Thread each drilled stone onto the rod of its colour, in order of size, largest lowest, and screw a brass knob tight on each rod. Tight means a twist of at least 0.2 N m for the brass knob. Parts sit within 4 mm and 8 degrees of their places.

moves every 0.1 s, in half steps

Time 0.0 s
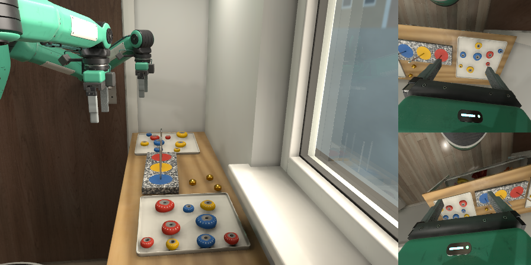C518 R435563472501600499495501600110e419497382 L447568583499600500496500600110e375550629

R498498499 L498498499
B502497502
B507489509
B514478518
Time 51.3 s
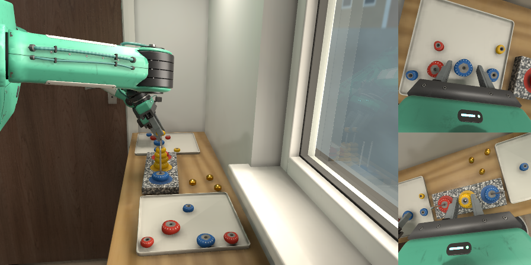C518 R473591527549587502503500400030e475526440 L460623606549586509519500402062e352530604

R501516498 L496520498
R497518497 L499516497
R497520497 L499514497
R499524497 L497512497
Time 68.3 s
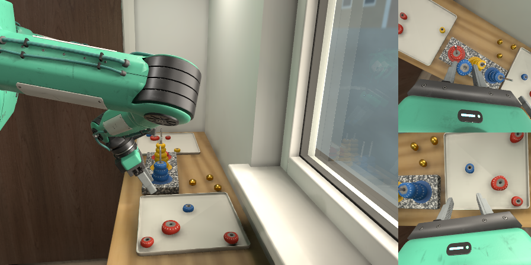C518 R474611461548587514528500404057e490526380 L460589537545586522543500410037e379534598

R547510425500482500500e487472398 L518498398500528500500
R542510431500484500500e483476407 L519500401500526500500
R536508440500486500500 L519500405500522500500
R529506450500490500500e478498428 L515500419498518499500
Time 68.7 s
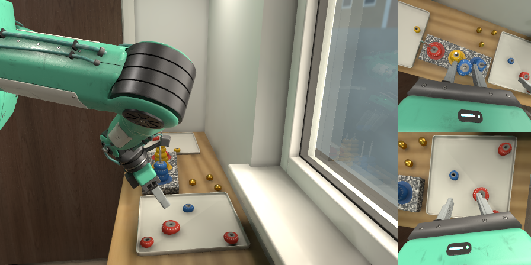C518 R483614446546587520539501408057e487522360 L465589517548587513526501403037e394537590

R525506459500494500500e476512436 L510500434498514499500
R518504469500496500500 L508500449500510500500
R513502475500496500500 L507500459500506500500
R511502481 L504500471
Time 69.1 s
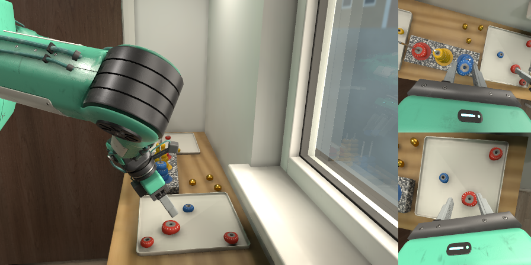C518 R488615439544587522543501410057e483522349 L468590505549587509518500402037e403540584

R508502488 L500500480
R504500491 L499498487
R501498494 L499498493
hold
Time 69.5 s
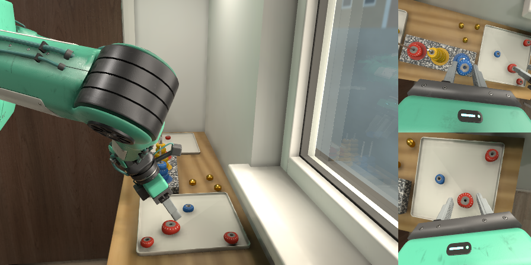C518 R490615437544587522543501410057e482522346 L468590502549587509518500402037e406540582

L498498499
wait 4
R497498503 L497498503
hold
hold
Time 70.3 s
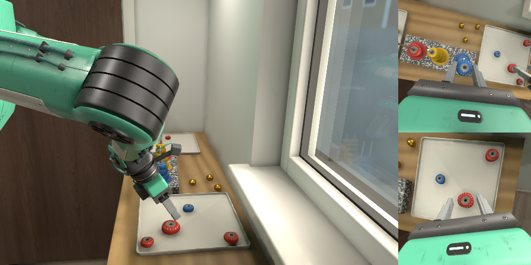C518 R490615437544587522543501410057e482522346 L468590502549587509518500402037e406540582

hold
R497504501 L505500502
R497510503 L514500504
R497516503 L520502505
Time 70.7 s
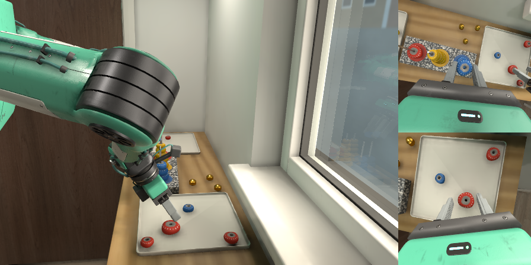C518 R489616438544587522543501410057e482523347 L470590503549587509518500402037e406540582

R497520503 L522506505
R497524503 L518508504
R497524503e504514515 L512510503
R497522503e505510513 L505512502
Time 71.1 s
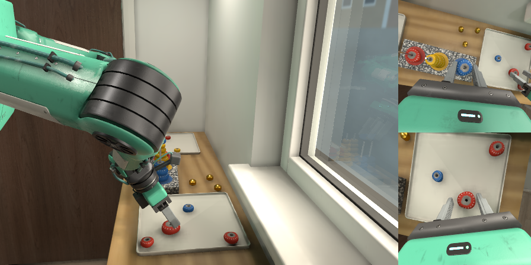C518 R489622438544587522543501410057e482527349 L474592504549587509518500402037e407541582

R497518501 L499516502
R498516499 L497520501
R498514499 L498522499
R497510501 L498530499
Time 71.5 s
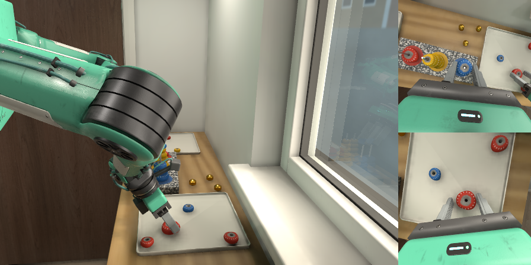C518 R489626438544587522543501410057e483529350 L474597504549587509518500402037e406543581

R497508501e496518500 L498540499
R498508499e492522490 L497546501
R499508497e492522494 L496544500
R498504499e496512498 L498532499
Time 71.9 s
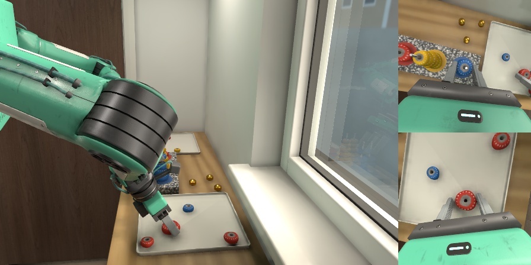C518 R489628438544587522543501410057e481533349 L474607504549587509518500402037e405547580

R497502501 L498520499
L497508501500502500500
hold
hold
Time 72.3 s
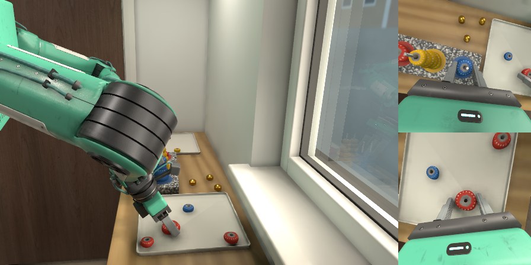C518 R489628438544587522543501410057e481533349 L474609504549587508517500401037e404549580

R498498499501500498486 L498496499500500500513
hold
L498498499
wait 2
R497498501498500499490
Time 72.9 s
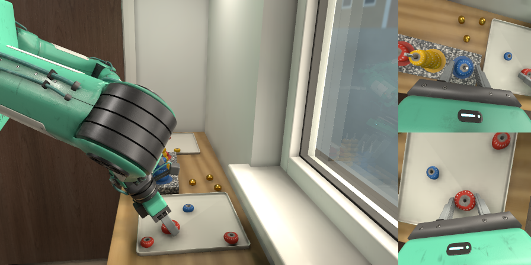C518 R489628438545586522543501410049e481534348 L474609504549587508517500401050e404549580

hold
hold
hold
R497482501 L479492497
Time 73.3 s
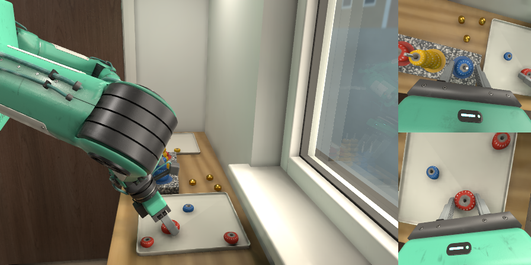C518 R489628438545586522543500410049e481534349 L474609504549587508517500401050e404549580

R497462507 L460488497
R490442526500498500500 L439484508
R483434547e521470536 L433484527501498498503
R475438570500498500500e528478563 L452492562
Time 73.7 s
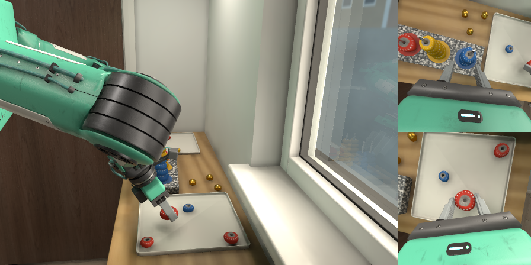C518 R487618443545587522544500410049e483529351 L463606505549586509517500402052e399548584

R472448586500498500500e531486582 L478504593500496500500
R470454592500496500500e528492589 L493510609499496502500
R470454592e523494590 L493510609500496500500
R469454587500496500500e518492592 L492508606500494500500
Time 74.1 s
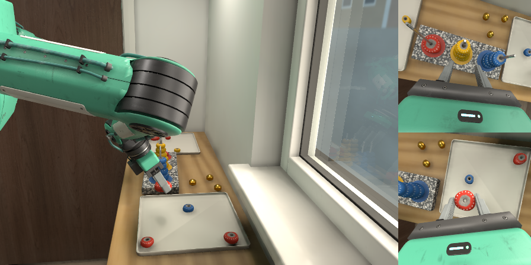C518 R481608462544587523546500411049e489527369 L460607526549587510520500402053e381542595

R468454586e516486591 L493508607500494500500
R467454588502496501500e510488590 L495508608500494500500
R469454589502496501500e505486590 L493508607500494500500
R471454588501496498500e503480591 L494506605502494501500
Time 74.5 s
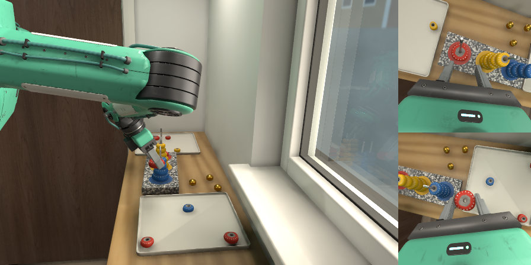C518 R474599481543587524548500412049e491524389 L458610549548587512524499403053e365535601

R471456588501496498500 L494508605502494501500
R470460590502494501500 L492508604501494498500
R474464591 L492508604501494498500
R479472594500496500500e482494588 L492508604500494500500
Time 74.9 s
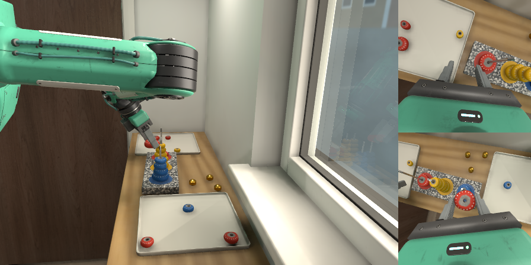C518 R468590500542587526551500414049e489522408 L456612572548587514529500404053e353531604

R484480598501496498500e478490591 L494506605500494500500
R488488600503496499500 L494508605e472488503
R489494598502496501500 L492510604502496501500e481486503
R493494598502496501500 L495504603502494501500
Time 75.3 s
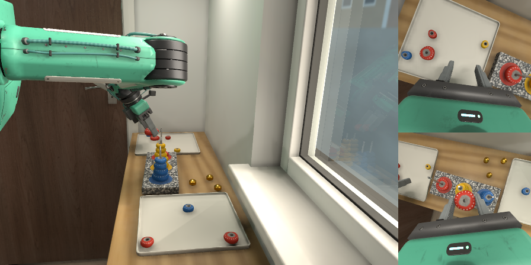C518 R465588522542587527553500415049e483520426 L455614595547587516532500405053e347527604

R494502592501496498500 L493506598500494500500
R494502581 L494506587
R496500566501498498500 L495504574503498499500
R497498549 L496502557503498499500
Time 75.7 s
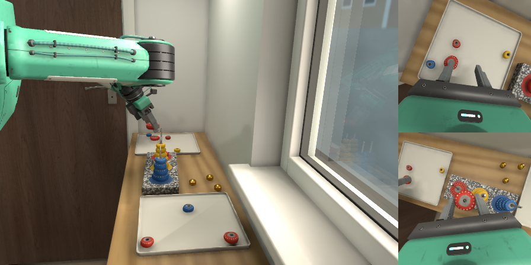C518 R464588540542587527555500416049e476522441 L454616614547587517534500406053e345526604

R499498537502498501500 L496500542
R497498525 L498500530500498500500
R496498518 L497498521
R498498510 L499498513
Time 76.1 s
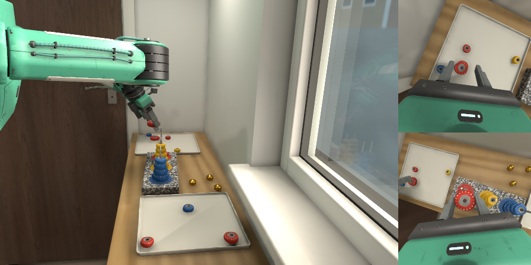C518 R463589547541587528556500417049e472523446 L453616622547587517536500407053e345526604

R499498506 L498498505
R499498502 L499498502
hold
hold
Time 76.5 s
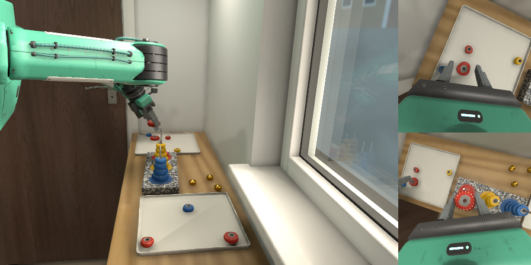C518 R463589548541587528556500417049e471524447 L453617623547587518536500407053e345526604

hold
hold
hold
R499496493 L499496493
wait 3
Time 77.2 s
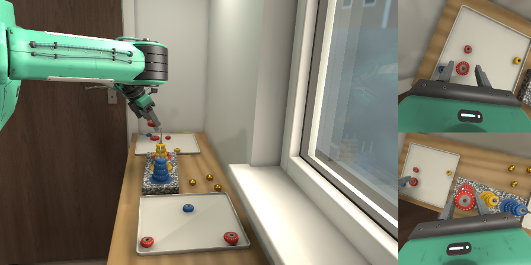C518 R464589547541587528556500417049e472523446 L453616623547587518536500407053e345526604

R506498505 L499500497
R515500511 L497504497
R522504514 L497510497
R528506517 L497514497
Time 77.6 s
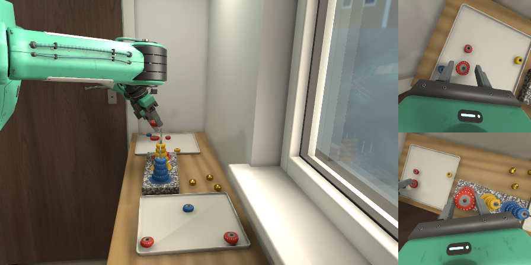C518 R466589550541587528556500417049e471524447 L453618623547587518536500407053e346526604

R524506515 L498518495
R513508510 L498520495
R505512504 L498518495
R501516498 L495518496
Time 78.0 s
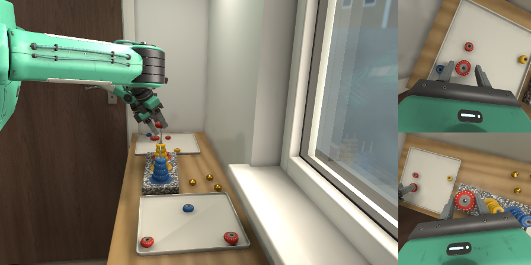C518 R470592553541587528556500417049e469526449 L453622622547587518536500407053e347528604

R497518497 L497516497
R497520497 L499512497
R499526497 L499510497
R499534497 L497510497
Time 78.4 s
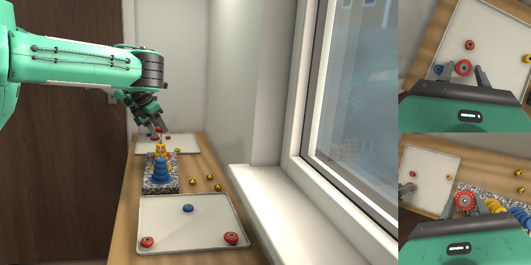C518 R470597553541587528556500417049e469529449 L453626622547587518536500407053e348530604

R497542497 L497508497
R497550497 L499506497
R499554497 L499506497
R497554497 L499506497
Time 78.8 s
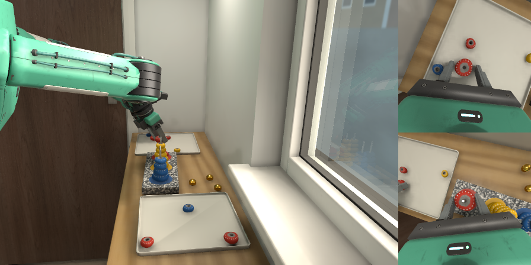C518 R470608553541587528556500417049e467535450 L452628622547587518536500407053e349530604

R497546497 L499504497
R497536497 L499502497
R499524497 L499500497
R499512497 L499500497
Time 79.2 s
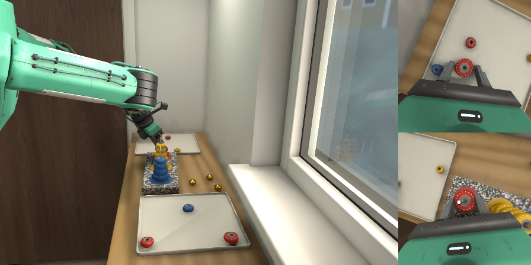C518 R470616553541587528556500417049e464540450 L453629622547587518536500407053e349531604

hold
hold
R499498497
R499498497500500500513 L497498497500500500483
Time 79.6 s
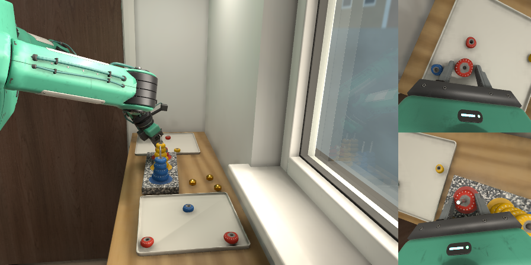C518 R470617553541587528556501417050e464540450 L453630622547587518536500407053e349531604

hold
L499496497
hold
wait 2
R494480495 L499486497500500500490
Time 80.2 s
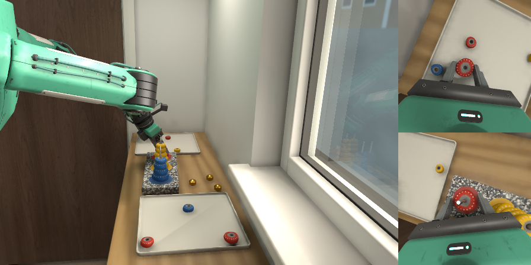C518 R470617553541587528556500417062e464540450 L453630622547587518536500407042e349531604

R489460491 L498474495
R484432486 L499458488
R481412485500502500479 L502448477
R477400483500504500500e517444497 L503448460502504501500
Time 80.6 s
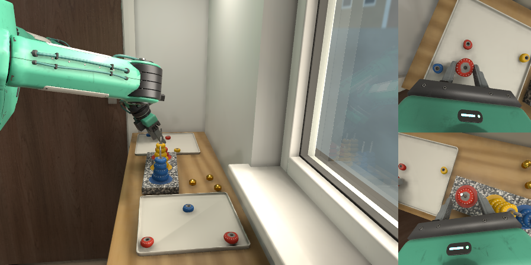C518 R468607551541587528556501417062e468533448 L453624621547587517536500407042e347528604

R479402479500506500500e517444492 L506454443500506500500
R491418461500506500500e525448478 L507460431500508500500
R508442438500508500500e534464458 L506466428500508500500e504492502
R527466416500508500500 L507466426500508500500
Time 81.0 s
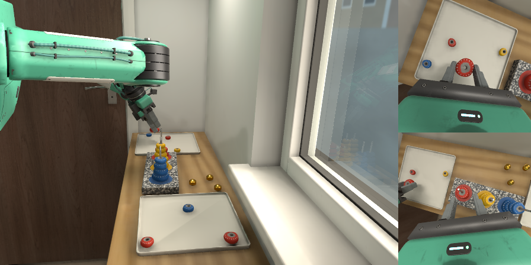C518 R465588543543586526551501414041e474523443 L454614607547587515531500405042e345526604

R537488405500508500500 L509464427500508500500
R541502400498510499500 L507468426500508500500
R540508402497510501500 L506468428500508500500
R540514402499510502500 L506468428498510499500
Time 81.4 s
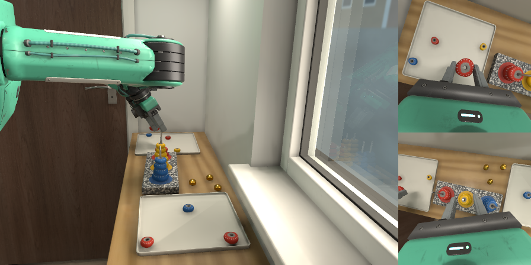C518 R474587523544587523546500411041e483521426 L456608592548587513525500403042e346525604

R540522402500510500500e527506416 L508466429500510500500
R539528404500510500500e521506420 L506466428500510500500
R538534407498510499500e517510424 L507466426500508500500
R535542408498510499500e513518423 L506468428500508500500
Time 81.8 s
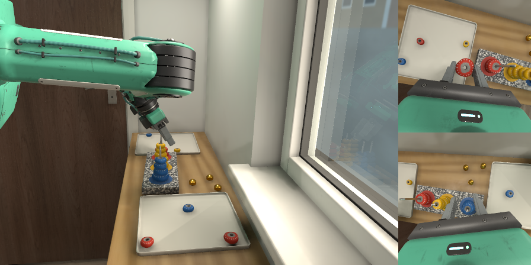C518 R483593503546587520539500408041e489522408 L458601577549587509518500402042e350524604

R534546410500510500500e509518427 L506468428500508500500
R535546413500510500500 L508468433500508500500
R536548411500508500500 L506472439500506500500
R535546413500508500500 L504476447500506500500
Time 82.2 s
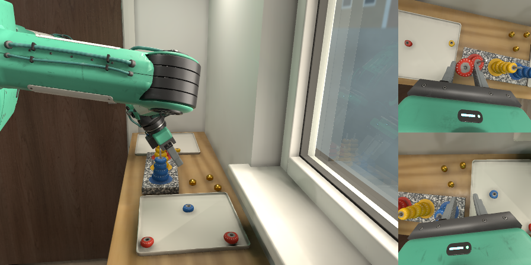C518 R491603485547587517533501406041e490527391 L460595564549587507513500401042e355525604

R533544416500508500500 L503480455
R529538427500506500500e494510445 L503482464500502500500
R524534438500504500500 L501484468498502499500
R518524451500504500500 L501488474
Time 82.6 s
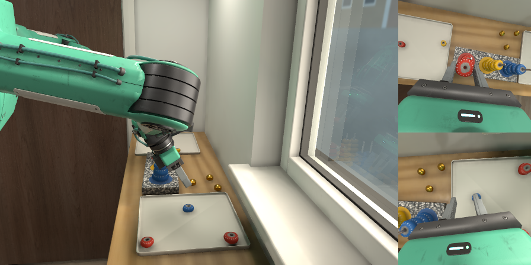C518 R498611470548587515529501404041e489529378 L461592556549587505511500401042e359525604

R513520462 L500490480
R511512472 L500490485
R507510479 L500492489
R504504486 L500496491
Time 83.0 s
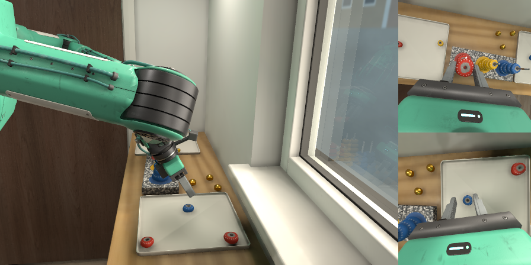C518 R500615464548587514527501404041e488531372 L462590553550587505511500401042e361526604

R501502492 L499496493
R500500496
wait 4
R498498499 L498498499
hold
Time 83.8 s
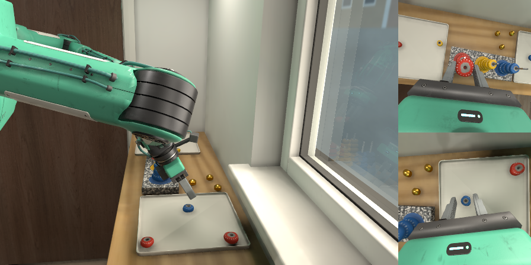C518 R501616463548587514527501404041e488531371 L462590552549587505511500401042e361526604

hold
R498498499 L498498499
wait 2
R498504499 L507500499
R498508499 L515500500
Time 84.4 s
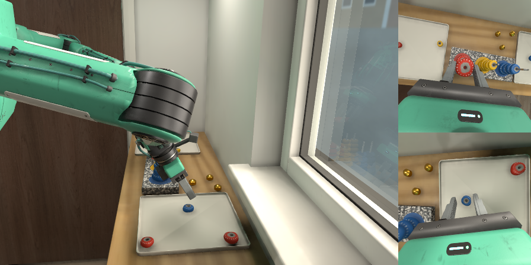C518 R500616463548587514527501404041e488531371 L463590553549587505511500401042e362526603

R498514499 L524502500
R500518500 L528504502
R498522499e500510511 L522508499
R498522499 L513510499501500498500
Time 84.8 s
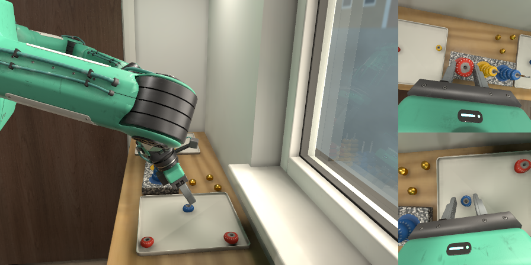C518 R501621463548587514527500404041e488534373 L468592553549587505511500401042e366527603

R498520499 L505514498
R496518498 L501516498
R496516498 L499518497
R498514499 L498522499
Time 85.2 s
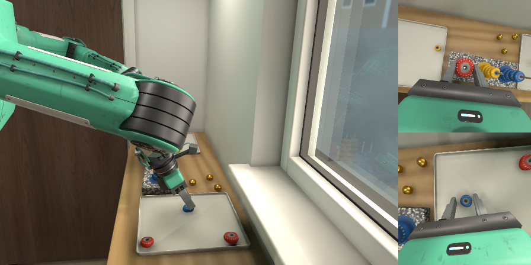C518 R500624464548587514527501404041e488536373 L469596553550586505511500401042e367528602

R498512499 L498528499
R499510497 L499536497
R499508497 L497544497
R499508497 L496550498
